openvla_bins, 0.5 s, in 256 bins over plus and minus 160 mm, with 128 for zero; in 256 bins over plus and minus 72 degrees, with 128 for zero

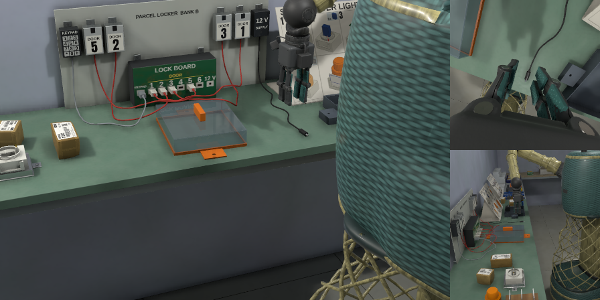R 185 -150 1737, -2 88 47, 88 -20 43, 36. Camera 780, 1 -89 -46

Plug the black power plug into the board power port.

140 147 134 128 130 129 82
